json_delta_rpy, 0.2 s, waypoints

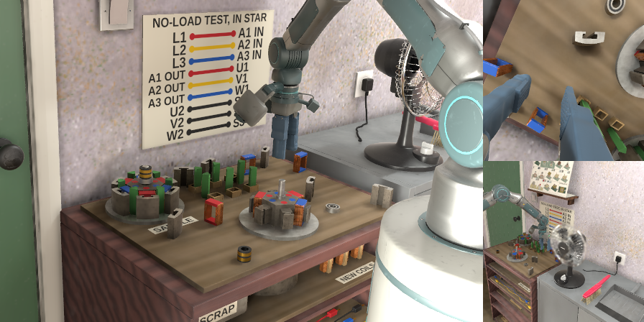R 608 -314 101, 0 0 -100, -13 99 0, 50. Camera -204 929 604, 56 -75 -34, -79 -61 6

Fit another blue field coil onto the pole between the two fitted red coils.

{"arm": {"position": {"x": 33.5, "y": -98.2, "z": -10.5}, "rotation": {"roll": -0.4, "pitch": -0.5, "yaw": -3.5}}}
